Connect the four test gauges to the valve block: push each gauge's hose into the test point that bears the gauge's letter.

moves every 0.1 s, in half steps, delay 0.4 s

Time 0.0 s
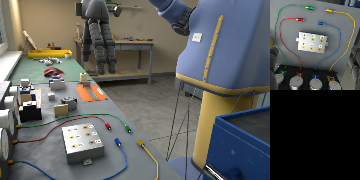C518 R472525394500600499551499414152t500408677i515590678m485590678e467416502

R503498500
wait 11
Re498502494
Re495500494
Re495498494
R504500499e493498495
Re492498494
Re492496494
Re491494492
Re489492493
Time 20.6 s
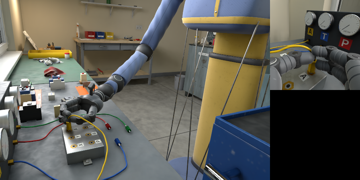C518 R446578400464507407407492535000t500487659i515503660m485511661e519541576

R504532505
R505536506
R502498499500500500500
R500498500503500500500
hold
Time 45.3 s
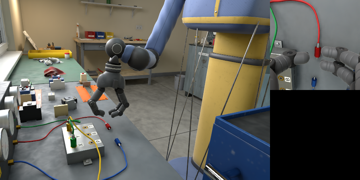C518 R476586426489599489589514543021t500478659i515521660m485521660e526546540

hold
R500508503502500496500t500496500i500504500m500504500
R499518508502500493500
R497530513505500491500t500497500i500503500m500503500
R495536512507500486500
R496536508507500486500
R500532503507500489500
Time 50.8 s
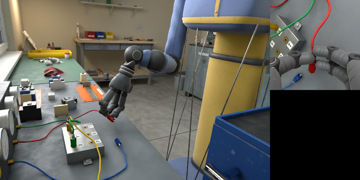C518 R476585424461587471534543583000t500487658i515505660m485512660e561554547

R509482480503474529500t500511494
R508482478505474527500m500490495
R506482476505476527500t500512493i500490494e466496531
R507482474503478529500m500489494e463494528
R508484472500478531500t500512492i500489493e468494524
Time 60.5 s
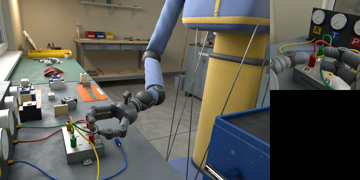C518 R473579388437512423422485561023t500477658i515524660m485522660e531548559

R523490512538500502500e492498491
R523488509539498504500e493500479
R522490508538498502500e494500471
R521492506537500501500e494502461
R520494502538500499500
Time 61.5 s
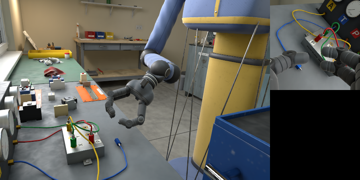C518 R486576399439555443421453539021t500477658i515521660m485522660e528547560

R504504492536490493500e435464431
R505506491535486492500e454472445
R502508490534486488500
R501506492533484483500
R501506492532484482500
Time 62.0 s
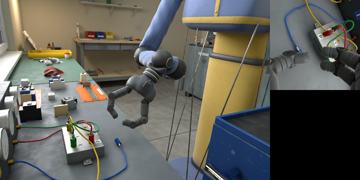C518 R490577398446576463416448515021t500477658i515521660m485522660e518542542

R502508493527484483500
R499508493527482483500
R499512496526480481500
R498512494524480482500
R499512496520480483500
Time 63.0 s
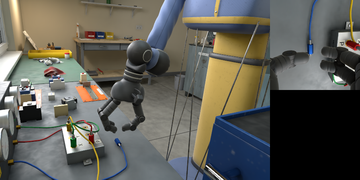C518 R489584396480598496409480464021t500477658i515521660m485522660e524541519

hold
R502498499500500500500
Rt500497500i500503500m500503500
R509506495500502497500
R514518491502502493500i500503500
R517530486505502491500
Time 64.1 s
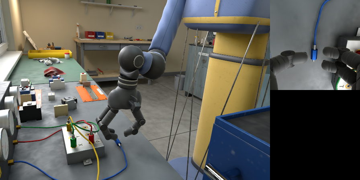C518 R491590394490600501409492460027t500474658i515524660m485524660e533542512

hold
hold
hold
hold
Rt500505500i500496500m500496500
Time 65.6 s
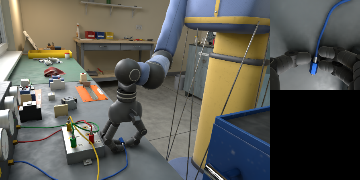C518 R495598393498600505408500460012t500481659i515515660m485517660e540543507

Rt500499500i500495500m500501500
Ri500495500m500501500
Ri500494499
Rt500502499i500499499m500499500
Rt500505498i500498498m500497499
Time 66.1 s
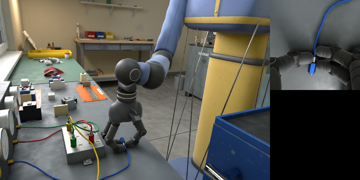C518 R495598393498600505408500460004t500485659i515510660m485514660e540543507

hold
hold
R501498502
hold
Rm500497499
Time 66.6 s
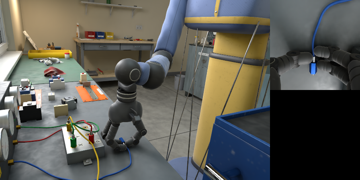C518 R495598393498600505408500460004t500484659i515507660m485514660e540543507

hold
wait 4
R503490500498502501500
R501482502495506504500
R501476504490512513500
R501472507488516520500t500504498
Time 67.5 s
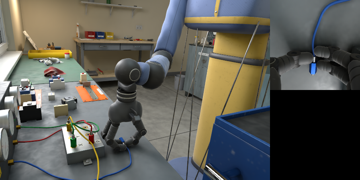C518 R495598393498600505408500460003t500485659i515507660m485514660e540543507

R500472510486518524500i500497498m500497498
R498474510482518525500i500496498m500496498
R496474511479516525500t500505498
R496474514478516523500t500505497
R496476514475516523500t500506497i500495497m500495498
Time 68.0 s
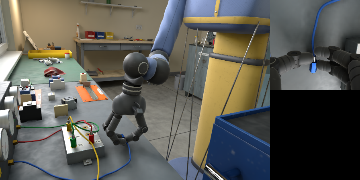C518 R494594394489599499406489468002t500486659i515507660m485513660e536544513

R493478516474514522500
R491478518473512520500t500506497i500494497
R488478520471510519500t500506497m500494497e501508551
R487478521470510517500t500507497i500493497e536522559
R485478523469510516500t500507496i500493496m500493497e567532572
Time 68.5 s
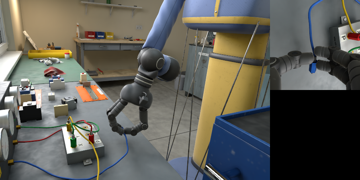C518 R492587397465592484408463488001t500487658i515507660m485513660e523543528

R482478525466508512500t500508496e586536585
R481480524465506511500t500508495i500492495m500492496e587532592
R476482525462506508500t500509495e576522598
R473482527461504506500m500491496
R473482527463500505500t500510495i500491495
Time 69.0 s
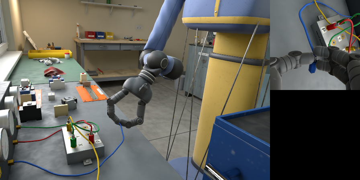C518 R487580403448577463415448512000t500487658i515506660m485513660e526546544

R470484527463496505500t500510494m500491495
R466486525461494503500t500511494m500490495
R466488525460492499500t500511493i500490494
R465490524462490495500t500512493m500489494
R463492521464490494500i500489493e466474569
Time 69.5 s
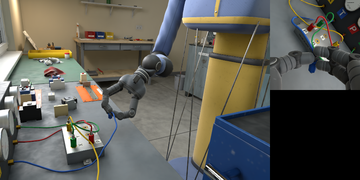C518 R480575409442558443419451532000t500488658i515506660m485512660e543551567

R463494515465488490500t500513492m500488494
R465498508467486486500i500488493
R470502501469486484500m500487493
R472504495469486484500t500514491i500488492
R473506480472484485500t500515491i500487492
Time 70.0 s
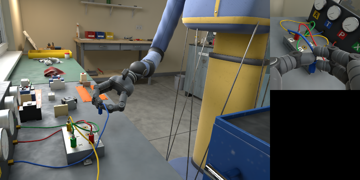C518 R470571415448536423416466541000t500488658i515506660m485512660e541546588

R476508468474486488500m500486492
R482506463482492494500t500515490i500487491
R488502463489498499500t500516490i500486491m500485492e489506462
R493498470
R498500481498502501500
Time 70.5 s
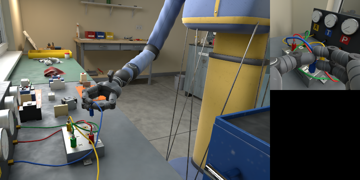C518 R462571414461520410408488537000t500488658i515505661m485512660e533542593

R499498493
hold
hold
hold
R503500497t500518488i500485490m500484491
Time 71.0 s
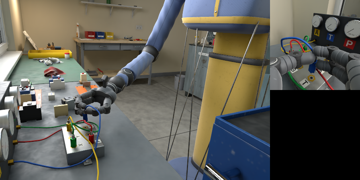C518 R459573405464512407407494535000t500488658i515505661m485512661e531544585

R503504497501500504500i500484489m500483490
R503508497502500506500
R503510497502500506500
R503510497504500505500
R502508499504500505500
R502506499
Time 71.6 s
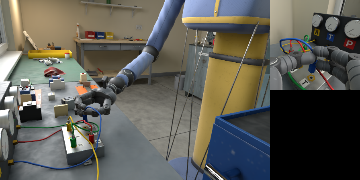C518 R459574405464511407407492535000t500489658i515505661m485512661e531544584

R503506500
R503504500
R503506500
R503508500
R503512500
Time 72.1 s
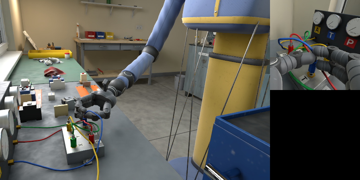C518 R459577405464512408407488535000t500489658i515505661m485512661e531544583

R504516502
R504518502
R504520502
R504524505
R504528505
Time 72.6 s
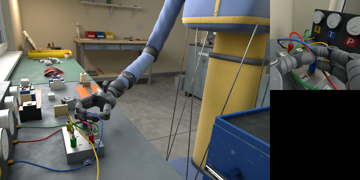C518 R459578405463512408407488535000t500489658i515505661m485512661e531544583

R504532505
R504528505
R504534505503500500500
R504538505
R500500500502500499500
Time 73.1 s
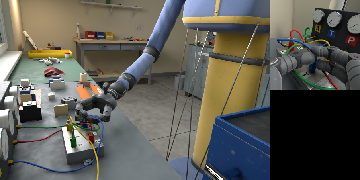C518 R459579405464512408407488535000t500489658i515505661m485513661e532545582

hold
hold
R503500500
hold
hold
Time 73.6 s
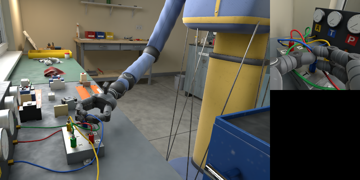C518 R459579405464513408407488535000t500489658i515504661m485513661e532545582

R503498500
R503496500501500502500
hold
R503494500
hold
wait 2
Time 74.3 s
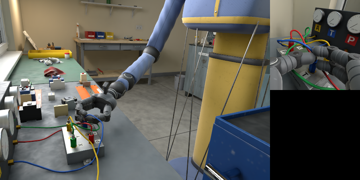C518 R459579405463513408407487535000t500489658i515504661m485512661e532545583

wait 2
R503496500
R503498500t500514490i500489492m500486492
Rt500503496i500502497m500496496
Rt500492499i500514499m500506498
Rt500489500i500516499m500509499
Rt500488501i500516500m500509500
Rt500493501i500508501
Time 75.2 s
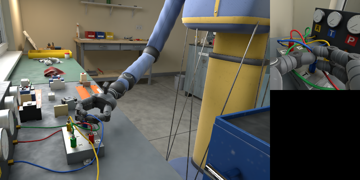C518 R459579405463512408407487535000t500489658i515504660m485512661e532545583

Rt500498501i500502501m500502501
R503500503t500498500i500502500m500503500
R508498519t500489502i500510500m500511500
R516496538t500487502i500514502m500514502
R525494562502500499500m500511502
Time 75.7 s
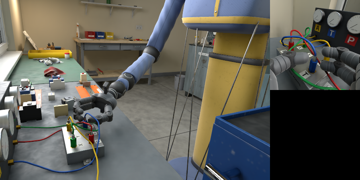C518 R459579405463512408407487535022t500477658i515522659m485521660e532545583

R532488580503500497500e512478584
R533476590512500490500t500498500e504466598
R533462587522502482500e491456599
R531446581527502480500e477450592
R528436568529502479500e462448576
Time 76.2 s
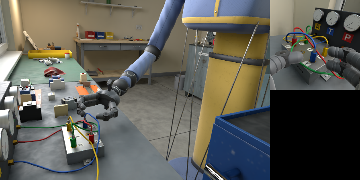C518 R463579415463514408407488535047t500464660i515535662m485534662e535544591

R522430552527500480500e449452555
R513430538522500482500e443456537
R509444524515500487500
R506462513511500494500
R505478506
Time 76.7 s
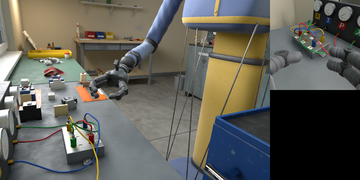C518 R471567437466539414406496535050t500463660i515536662m485535662e532532615

hold
hold
hold
R502498499
hold
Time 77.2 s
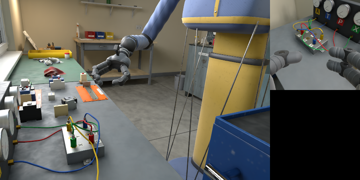C518 R473557442469550419406500535050t500463660i515536662m485535662e523525621

hold
hold
hold
hold
hold
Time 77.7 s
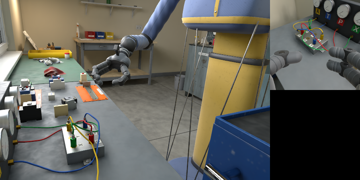C518 R473557442469550419406500535050t500463660i515536662m485535662e522525621

hold
hold
hold
hold
hold
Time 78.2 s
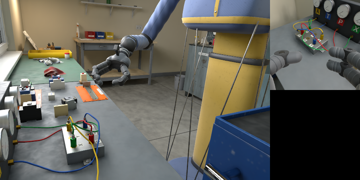C518 R473557442469550419406500535050t500463660i515536662m485535662e522525621

done
